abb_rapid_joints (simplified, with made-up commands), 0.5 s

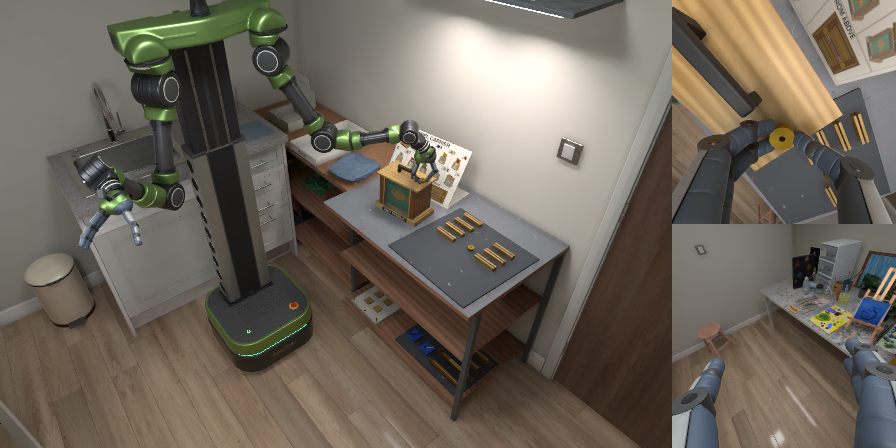R joints 56 10 132 57 -94 77, 473 -557 499, 71 -50 -50, -57 -82 0, 126, tips 0 -75 146, 12 74 147, -12 74 147. L joints 44 23 79 -8 -64 -167, 505 641 209, 0 0 -100, 57 82 0, 16, tips 0 17 144, 12 -16 146, -12 -16 146. Torso joints 781. Base. Camera 1652 -627 1331, -64 45 -63, 60 80 -4
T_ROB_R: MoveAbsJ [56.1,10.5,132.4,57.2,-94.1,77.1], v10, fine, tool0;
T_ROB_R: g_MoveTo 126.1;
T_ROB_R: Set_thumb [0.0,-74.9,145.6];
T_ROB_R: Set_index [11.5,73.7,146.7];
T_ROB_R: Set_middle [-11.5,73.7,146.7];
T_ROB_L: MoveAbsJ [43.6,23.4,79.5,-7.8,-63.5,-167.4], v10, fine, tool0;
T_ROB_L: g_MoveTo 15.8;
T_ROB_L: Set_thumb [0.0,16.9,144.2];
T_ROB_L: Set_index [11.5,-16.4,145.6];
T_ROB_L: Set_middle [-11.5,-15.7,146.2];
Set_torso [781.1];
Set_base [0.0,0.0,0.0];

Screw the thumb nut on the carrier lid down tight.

T_ROB_R: Set_index [11.5,73.6,146.7];
T_ROB_R: Set_middle [-11.5,73.6,146.7];
T_ROB_L: MoveAbsJ [38.9,29.5,70.1,-35.4,-81.3,-116.7], v300, fine, tool0;
T_ROB_L: g_MoveTo 24.6;
T_ROB_L: Set_thumb [0.0,21.3,144.7];
T_ROB_L: Set_index [11.5,-21.4,145.8];
T_ROB_L: Set_middle [-11.5,-19.7,146.6];
Set_base [0.0,0.1,0.0];
